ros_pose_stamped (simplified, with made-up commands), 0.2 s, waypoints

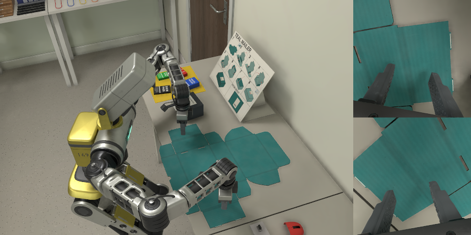R 497 -192 54, 0 9 -100, -1 100 9, 50. L 307 193 53, 0 -9 -100, -1 100 -9, 51. Base. Camera 460 -965 1187, -11 73 -67, 99 10 -6
right_pose: {position: {x: 0.4967, y: -0.1922, z: 0.0535}, orientation: {x: -0.004, y: 0.999, z: 0.043, w: 0.000}}
right_gripper: {position: 0.0500}
left_pose: {position: {x: 0.3074, y: 0.1929, z: 0.0527}, orientation: {x: 0.006, y: -0.999, z: 0.043, w: 0.001}}
left_gripper: {position: 0.0505}
base: {forward: 0.0000, left: 0.0000, turn_left: 0.000}

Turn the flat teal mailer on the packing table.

right_pose: {position: {x: 0.4977, y: -0.1932, z: 0.0229}, orientation: {x: -0.004, y: 0.999, z: 0.039, w: 0.001}}
left_pose: {position: {x: 0.3084, y: 0.1918, z: 0.0221}, orientation: {x: 0.001, y: -0.999, z: 0.046, w: 0.002}}
base: {forward: 0.0007, left: -0.0002, turn_left: 0.000}
